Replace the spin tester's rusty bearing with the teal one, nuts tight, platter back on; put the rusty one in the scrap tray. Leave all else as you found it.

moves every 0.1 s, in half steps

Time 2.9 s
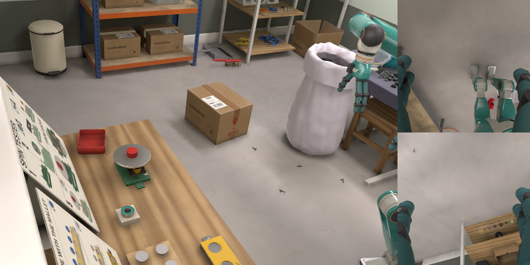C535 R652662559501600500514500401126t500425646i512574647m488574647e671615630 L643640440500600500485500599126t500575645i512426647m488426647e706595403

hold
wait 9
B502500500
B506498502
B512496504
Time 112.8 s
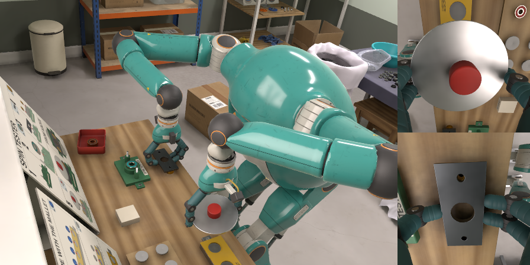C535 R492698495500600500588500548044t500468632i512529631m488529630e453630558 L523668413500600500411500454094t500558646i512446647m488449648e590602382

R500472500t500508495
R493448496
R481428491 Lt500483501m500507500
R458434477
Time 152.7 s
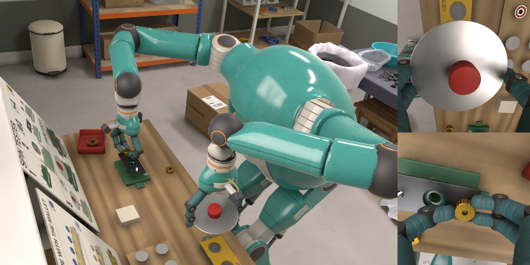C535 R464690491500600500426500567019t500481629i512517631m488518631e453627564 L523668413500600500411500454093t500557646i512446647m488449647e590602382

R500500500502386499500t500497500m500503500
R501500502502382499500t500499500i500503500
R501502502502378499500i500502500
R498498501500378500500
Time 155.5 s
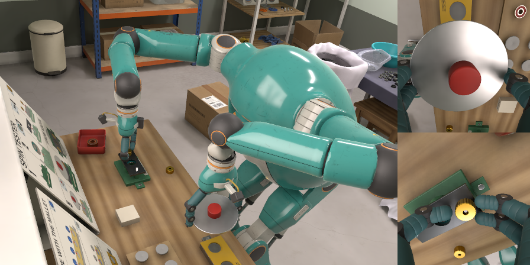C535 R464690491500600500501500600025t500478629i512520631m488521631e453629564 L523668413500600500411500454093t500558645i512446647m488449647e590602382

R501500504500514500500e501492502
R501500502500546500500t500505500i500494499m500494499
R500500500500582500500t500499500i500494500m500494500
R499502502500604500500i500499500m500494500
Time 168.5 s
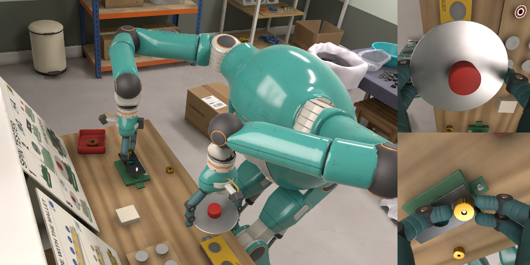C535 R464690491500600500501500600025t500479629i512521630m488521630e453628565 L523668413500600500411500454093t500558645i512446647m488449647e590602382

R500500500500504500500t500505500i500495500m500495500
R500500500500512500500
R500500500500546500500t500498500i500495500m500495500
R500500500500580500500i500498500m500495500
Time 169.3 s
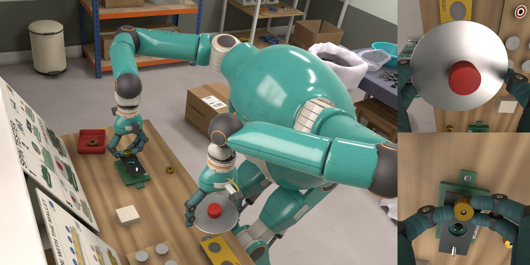C535 R464690491500600500581500559016t500482629i512515630m488514631e453629565 L523668413500600500411500454093t500558645i512446647m488449647e590601382

R498500501499612498500t500520487
R500500500500614500500t500521487i500481490m500482489
R500500500500612500500e500496500
R501500502498610501500
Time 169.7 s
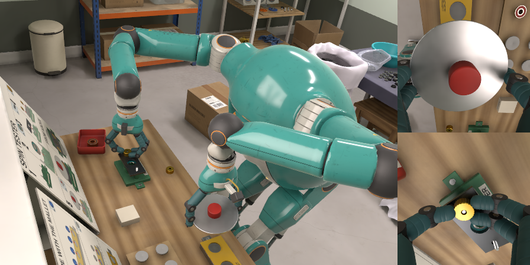C535 R464690491500600500598500480016t500482629i512516630m488514631e453628565 L523668413500600500411500454093t500558645i512446647m488449647e590602382

R501500502498610501500
R501500502500614500500
R501500502500612500500e500498500
R502500501500612500500
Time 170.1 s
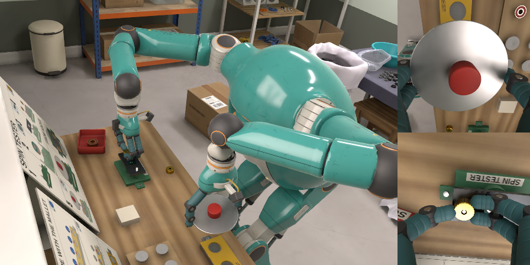C535 R464690491500600500552500414016t500482629i512516631m488515631e453628565 L523668413500600500411500454093t500558645i512446647m488449647e590602382

R502500501500610500500
R502500501500610500500e500496500
R502500499498614501500
R502500499498612501500
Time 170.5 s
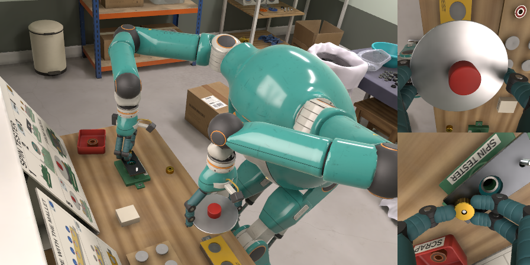C535 R464690491500600500472500404016t500482629i512516631m488515632e453628565 L523668413500600500411500454093t500558645i512446647m488449647e590602382

R502500499500610500500e500494500
R502500499500612500500
R502500499500612500500
R502500499498612499500
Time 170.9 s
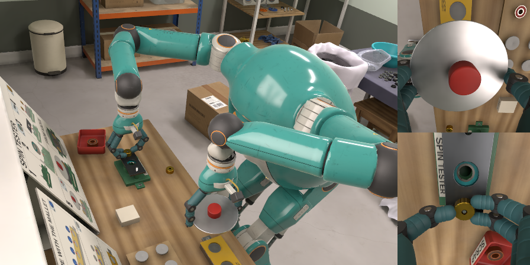C535 R464690491500600500411500455016t500483629i512516631m488515632e453627565 L523668413500600500411500454093t500558645i512446647m488449647e590601382

R502500499498612499500e501496496
R501500498500612500500
R501500498500614500500t500517489i500483490m500484489
R499500498499608498500t500516490i500484491m500484490
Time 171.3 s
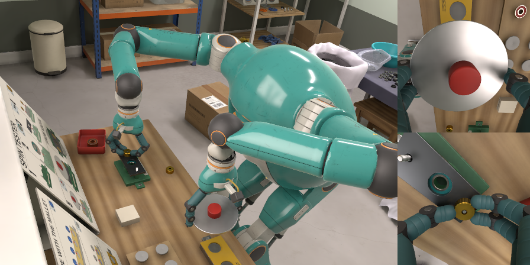C535 R464690491500600500406500535016t500483629i512516631m488515632e453627565 L523668413500600500411500454093t500558645i512446647m488449647e590601382

R500500500500486500500t500518489i500482490m500483489
Ri500483490m500482488
hold
Rt500518488m500484489
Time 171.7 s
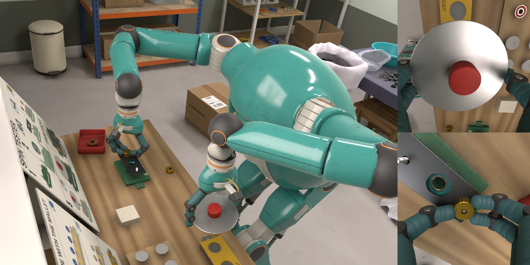C535 R464690491499600500405499530015t500482629i512516631m488514631e453628565 L523668413500600500411500454093t500558645i512446647m488449647e590601382

hold
R499500498500500500500t500520486i500480488m500483488
R501500496500510500500
R501500496499522498500e500496494
R501500496499528498500t500520487
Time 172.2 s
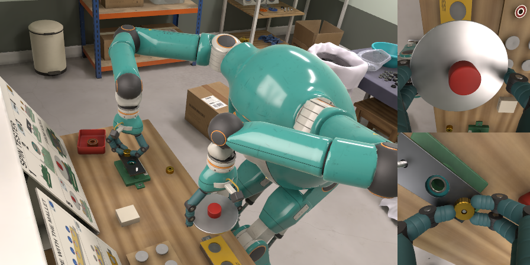C535 R464690491500600500407500538015t500482629i512516631m488514631e453628565 L523668413500600500411500454093t500558645i512446647m488449647e590602382

R501500496500530500500
R501500496498524501500
R500500500500496500500
hold
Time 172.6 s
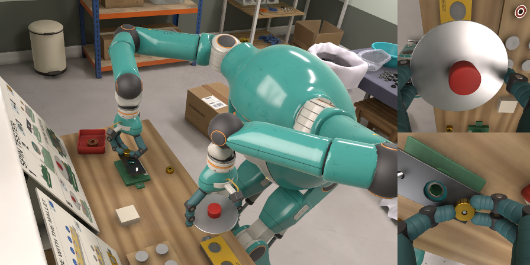C535 R464690491499600500412499547016t500482629i512515631m488515631e453628564 L523668413500600500411500454093t500558645i512446647m488449647e590602382

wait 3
Rt500517489i500484491m500484490
Rt500507497i500494497m500494497
Rt500499500i500501500m500501500
Rt500498500i500502500m500502500
R500498500t500496500i500503500m500504500
R500498500499500498500t500496500i500504500m500504500
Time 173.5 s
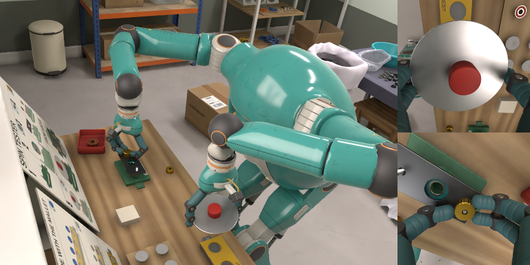C535 R464690491500600500411499545020t500480630i512517631m488517632e453628564 L523668413500600500411500454093t500558645i512446647m488449647e590602382

Rt500492500i500509500m500509500
Rt500494500i500507500m500507500
Rt500496500m500505499
R500496500t500499500
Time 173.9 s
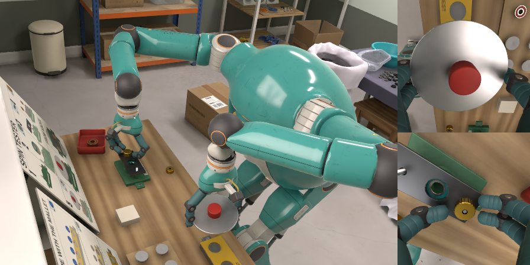C535 R464690491500600500411500545034t500473630i512525631m488524631e453628564 L523668413500600500411500454093t500558645i512446647m488449647e590602382

R500484500
R502470499500496500500
R512464499500476500500
R526468497500450500500
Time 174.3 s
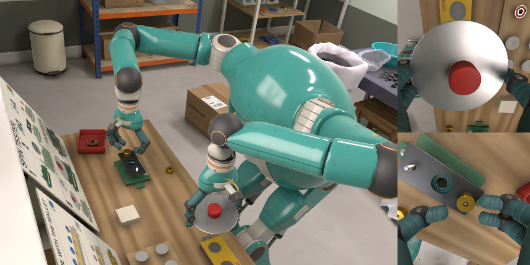C535 R465685491500600500408500539035t500473630i512525631m488525631e453625564 L523668413500600500411500454093t500558645i512446647m488449647e590602382

R540480495500424500500
R548494492500406500500e499498484
R552500491500398500500e500498479
R552500493500398500500e500502479
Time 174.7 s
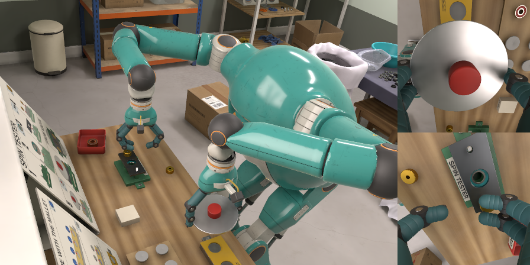C535 R475682489500600500403500475035t500473630i512525631m488525631e453624561 L523668413500600500411500454093t500558645i512446647m488449647e590602382

R552500493500398500500e501504475
R552502493502398499500e500504473
R552498491502398499500
R550500492500398500500
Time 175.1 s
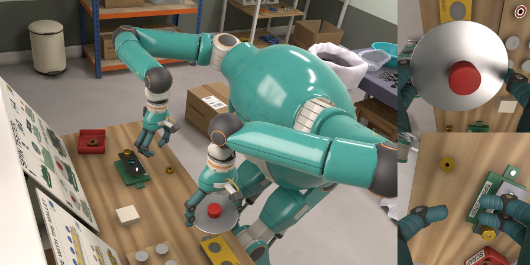C535 R486682488500600500447500415035t500473630i512525631m488525631e453625555 L523668413500600500411500454093t500558645i512446647m488449647e590601382

R544502494500398500500
R536508496500402500500
R534520494500426500500
R530532496500456500500
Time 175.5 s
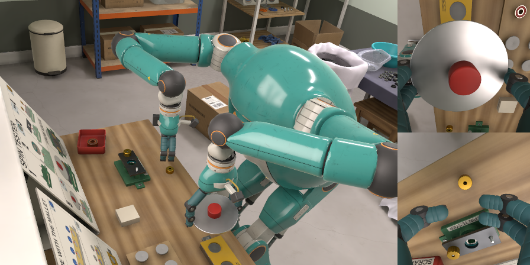C535 R494684487500600500512500401035t500473630i512525631m488525631e454628549 L523668413500600500411500454093t500558645i512446647m488449647e590601382

R520542496500478500500
R510544499
R502528499
hold
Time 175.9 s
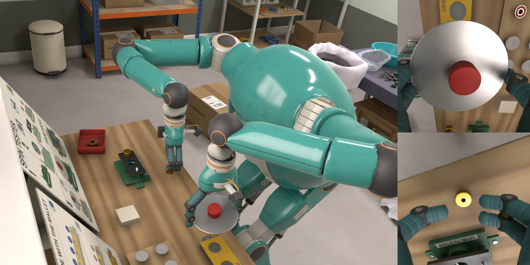C535 R497692486500600500522500402035t500473630i512525631m488525631e454633547 L523668413500600500411500454093t500558645i512446647m488449647e590601382

hold
hold
R501516502t500503499i500498499m500499499e500502500
R499532502t500506498i500496498m500496498
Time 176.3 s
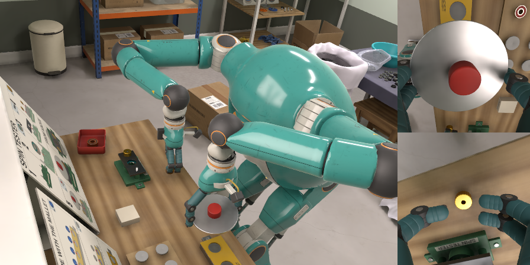C535 R497694486500600500522500402033t500474629i512525631m488525630e454633547 L523668413500600500411500454093t500558645i512446647m488449647e590601382

R499538502t500503499i500498499m500498499
R500532500t500505498i500496498m500496499
R500520500t500508497i500493498m500494498
Rm500493498
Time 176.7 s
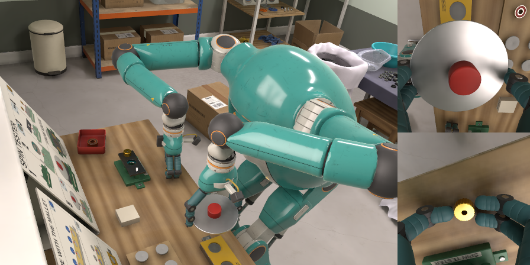C535 R497700487501600500522500402021t500482627i512519629m488520628e454637548 L523668413500600500411500454093t500558645i512446647m488449647e590602382

Rt500496503i500502502m500502502
Ri500505502
Rt500491504i500506503m500506503
Rt500503501i500497501m500497501
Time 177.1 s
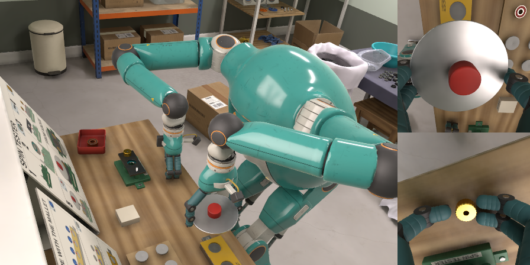C535 R497700487500600500522500402030t500476630i512523631m488523631e454637548 L523668413500600500411500454093t500558645i512446647m488449647e590602382

Rt500507500m500495500
Rt500508499
Rt500505499i500494499m500494499
Ri500495500m500495500
